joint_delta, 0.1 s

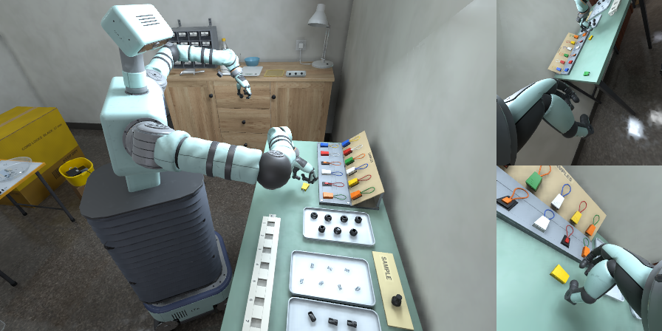R joints 79 51 -82 101 84 -113 158, 546 -204 43, 0 0 -100, 66 -75 0, 17, tips 14 19 90, 14 60 92, 5 36 62. L joints 70 94 -68 96 145 -62 -37, 501 364 162, 0 0 -100, -50 86 0, 16, tips 14 -19 90, 14 -60 92, 5 -36 62. Torso joints 206. Base. Camera 164 -821 688, 21 76 -62, 95 -31 -6

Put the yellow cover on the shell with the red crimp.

R497495500492494505496501t500500500i500500500m500500499 L500500500500500500500501t501500501i500500500m500499500 B500500500
